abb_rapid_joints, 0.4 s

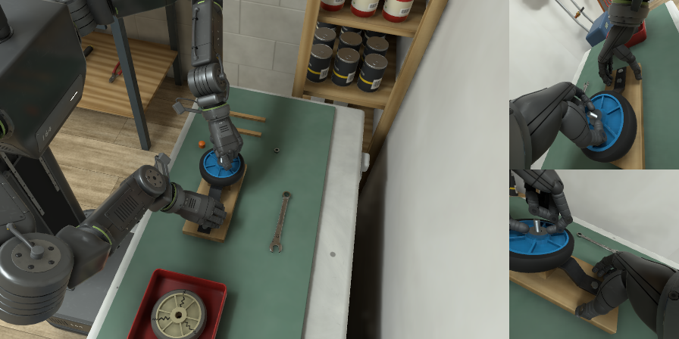R joints 94 40 -122 126 -154 54 -57, 454 -53 47, 1 37 -93, 100 -1 0, 65, tips 13 1 105, 18 78 105, 4 78 105, -11 79 102, -23 80 90. L joints 99 44 -114 119 60 -37 41, 468 56 93, 3 -4 -100, -64 77 -5, 12, tips 14 -22 91, 14 -54 92, 5 -38 53, -9 -36 47, -18 -35 43. Torso joints 725. Base. Camera 636 -547 886, -9 60 -79, 98 21 5
T_ROB_R: MoveAbsJ [94.4,39.7,-122.1,126.2,-153.6,54.2,-57.3], vmax, fine, tool0;
T_ROB_R: g_MoveTo 64.6;
T_ROB_R: Set_thumb [12.7,0.7,104.5];
T_ROB_R: Set_index [17.7,77.7,105.4];
T_ROB_R: Set_middle [3.6,78.1,105.3];
T_ROB_R: Set_ring [-10.6,78.9,102.1];
T_ROB_R: Set_little [-23.2,79.8,89.9];
T_ROB_L: MoveAbsJ [98.9,43.5,-114.1,119.4,60.1,-37.2,41.4], vmax, fine, tool0;
T_ROB_L: g_MoveTo 11.9;
T_ROB_L: Set_thumb [14.5,-21.5,91.1];
T_ROB_L: Set_index [14.5,-54.3,92.5];
T_ROB_L: Set_middle [5.2,-37.8,53.0];
T_ROB_L: Set_ring [-8.8,-35.7,47.0];
T_ROB_L: Set_little [-18.3,-34.7,42.8];
Set_torso [724.6];
Set_base [0.0,0.0,0.0];

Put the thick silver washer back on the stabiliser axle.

T_ROB_R: MoveAbsJ [94.0,39.7,-122.3,125.3,-152.7,52.8,-57.5], vmax, fine, tool0;
T_ROB_R: g_MoveTo 64.9;
T_ROB_R: Set_thumb [12.8,0.6,104.5];
T_ROB_R: Set_index [17.7,77.8,105.4];
T_ROB_R: Set_middle [2.8,78.5,105.3];
T_ROB_R: Set_ring [-14.5,80.6,102.8];
T_ROB_R: Set_little [-23.2,79.8,90.0];
T_ROB_L: MoveAbsJ [100.7,43.7,-113.8,119.7,62.4,-38.0,40.8], vmax, fine, tool0;
T_ROB_L: g_MoveTo 20.7;
T_ROB_L: Set_thumb [13.9,-16.1,90.6];
T_ROB_L: Set_index [13.4,-61.3,91.6];
T_ROB_L: Set_middle [5.2,-36.8,57.5];
T_ROB_L: Set_ring [-8.8,-35.2,49.5];
T_ROB_L: Set_little [-18.3,-34.2,45.3];
Set_torso [723.7];
